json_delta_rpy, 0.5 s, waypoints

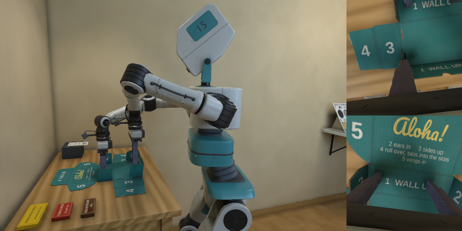R 564 -40 15, 1 0 -100, 31 -95 0, 109. L 395 1 86, 1 -1 -100, 32 -95 1, 0. Base. Camera 211 947 468, 0 -99 -16, -100 -1 2

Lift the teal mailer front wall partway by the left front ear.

{"right": {"position": {"x": 10.3, "y": -15.7, "z": 84.3}, "rotation": {"roll": -0.1, "pitch": 0.3, "yaw": 0.4}, "grip": 0.86}, "left": {"position": {"x": 13.9, "y": -3.4, "z": 18.7}, "rotation": {"roll": 0.3, "pitch": 0.3, "yaw": -0.1}}}
